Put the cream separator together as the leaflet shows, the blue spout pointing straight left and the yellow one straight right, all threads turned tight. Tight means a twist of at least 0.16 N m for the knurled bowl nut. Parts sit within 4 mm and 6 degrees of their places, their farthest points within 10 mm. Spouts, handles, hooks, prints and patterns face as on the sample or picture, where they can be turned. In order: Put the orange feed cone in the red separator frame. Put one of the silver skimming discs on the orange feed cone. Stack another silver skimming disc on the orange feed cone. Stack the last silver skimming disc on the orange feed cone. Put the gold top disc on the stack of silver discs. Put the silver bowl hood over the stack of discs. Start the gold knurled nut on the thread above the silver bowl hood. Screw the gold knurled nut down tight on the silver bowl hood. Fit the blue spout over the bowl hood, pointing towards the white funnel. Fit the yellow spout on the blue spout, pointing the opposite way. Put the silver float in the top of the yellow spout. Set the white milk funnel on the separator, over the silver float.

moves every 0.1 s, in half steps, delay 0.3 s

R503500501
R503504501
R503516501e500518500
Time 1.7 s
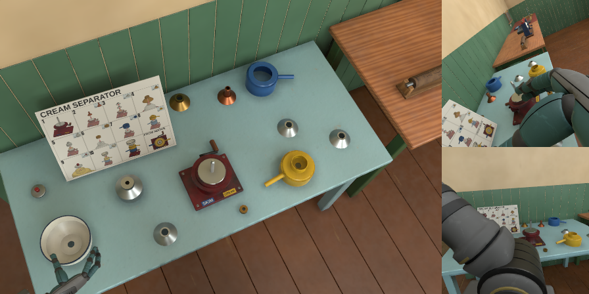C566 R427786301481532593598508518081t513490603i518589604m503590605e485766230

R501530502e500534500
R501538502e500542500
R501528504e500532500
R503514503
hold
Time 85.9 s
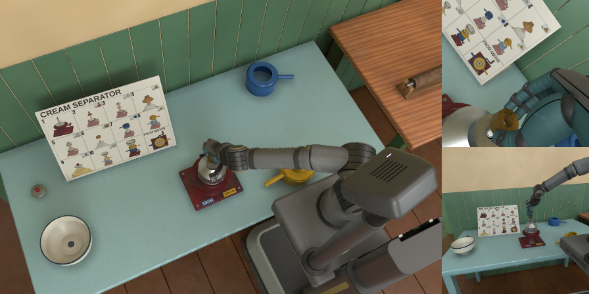C566 R512834389500600501445499584023t513520604i518555606m504555605e600757355

R503504501498500501500
R504510500
R505514502496500500500e497502493
R503514503
R501514502498500501500
R501512502
hold
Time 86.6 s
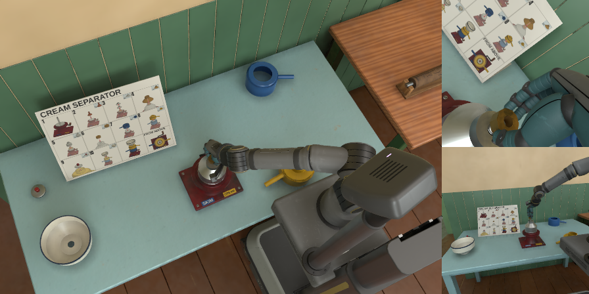C566 R513835389500600500446500584023t513520604i518555606m504555605e600757354

hold
hold
R503500501500516500500t503520494i499485495m500495498
R503502501500532500500t503522493i499484494m500494498
R503502501500546500500i499483494
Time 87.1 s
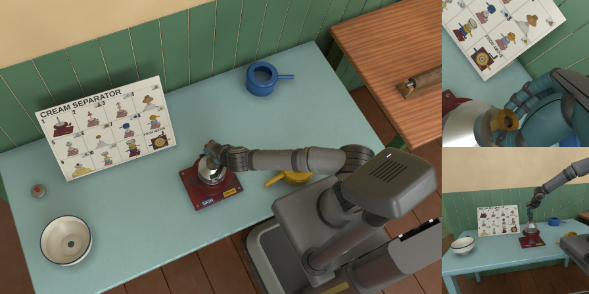C566 R513837389500600499446500584023t513520604i518555606m504555605e599757354

R503502501500556500500
R503502501500574500500
R503502501500594500500
R502500499500608500500
R502500499500614500500
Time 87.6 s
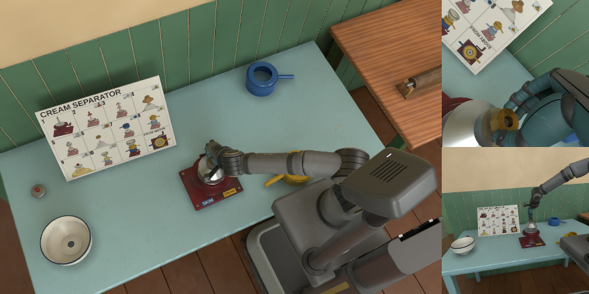C566 R513838389500600500474500597022t513520604i519555606m504555605e594760351

R502502499500616500500
R500502500499614498500
R500500500499614498500
R500502500498612501500t503517496i498487496m500496499
R500502500498594501500t501506499i499496499m500498499
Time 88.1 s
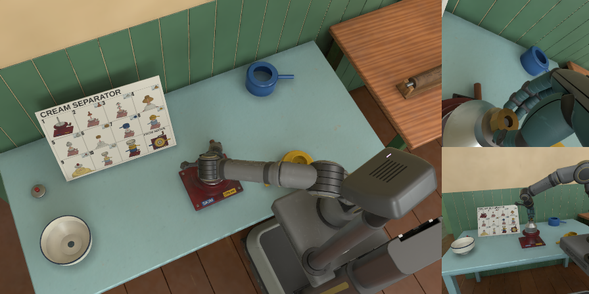C566 R513838389499600500543500590022t513520604i519555606m504555605e577771347

R500502500498572501500t500499500i500501500m500500499
R500502500499542498500t500499500m500501500
R501502502500522500500t500498500i500501500m500501500
Rt500497500i500501500m500502500
Rt501495500i500506500m500506500
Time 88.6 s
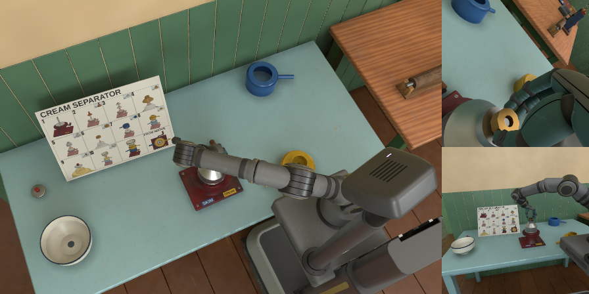C566 R513838389499600500590500544025t512519604i519557606m504556605e565783352

Rt501497500i499507499m500506500
Ri499504499m500504500
hold
R503498501498488501500t500501500
R503498501498466501500
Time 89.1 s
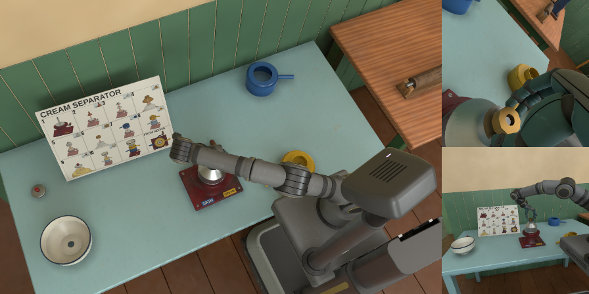C566 R513838389500600501592500539036t513515604i519563606m504563605e565783353

R503498501500434500500i500499500
R501498502500402500500
R501498502500376500500
R501498502500364500500
R502500499500358500500
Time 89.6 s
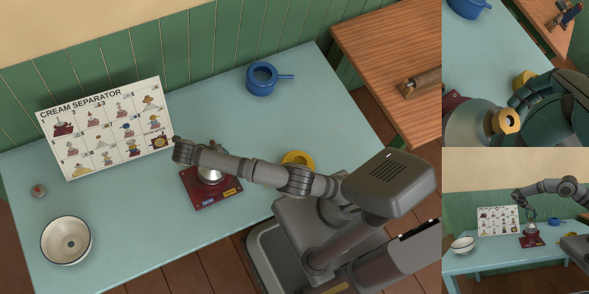C566 R513838389499600500582501558035t513516604i518563605m504563605e570778349

R502500499500356500500
R501500497500356500500
R501500497500356500500
R502500499501364502500
R502500499501374502500
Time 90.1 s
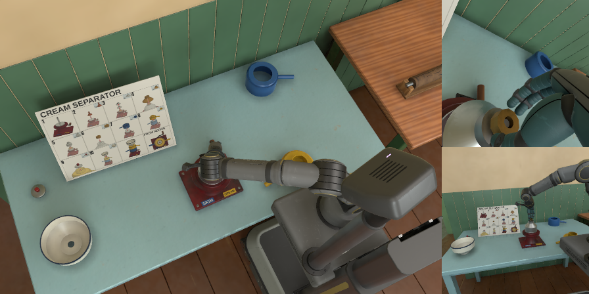C566 R513838389500600499490501599035t513516604i518563605m504563605e590761350

R502500499501386502500
R501498502501398502500
R500498504501408502500
R500496506501414502500e509498533
R500496504501414502500
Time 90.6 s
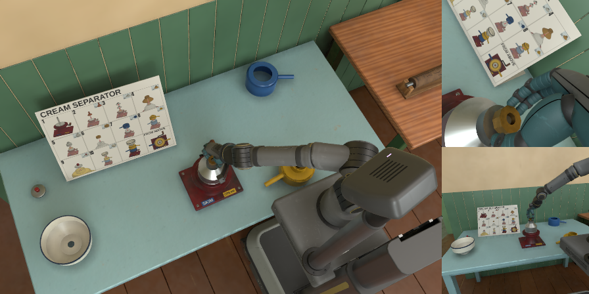C566 R513839388501600499417502556035t513516604i518563605m504563605e604756358

R500496504501406502500
R498496501499396503500e478512552
R496496501497382503500
R496496501497370503500
R499496503497362503500
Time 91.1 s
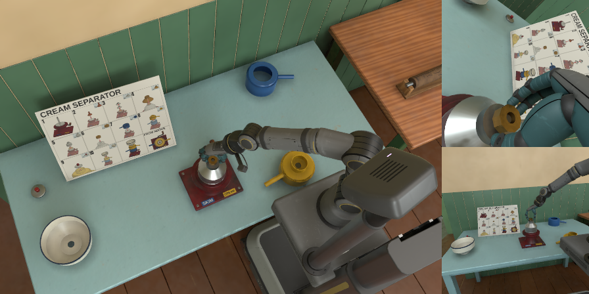C566 R514838389502600500400502504035t513516604i518563605m504563605e603756365

R501498502499358503500t500501500m500499500
R503500503498374501500t500505500i500496500m500495500
R504500505498396501500
R503500503500446500500t500504500i500496500m500495500
R503500501500500500500t499498500i500496500m500495500
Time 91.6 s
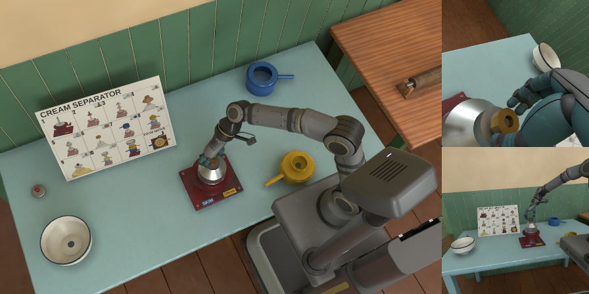C566 R513838389500600501443501418032t513517604i518562605m504562605e592765380

R502498499500558500500i499500500m500495500
R503498501500602500500m500495500
R503498503500630500500t500506499i500497499m500499499
R503500503500640500500t501513497i500493498m500497498
R504500505500636500500t502519495i500489497m500495497
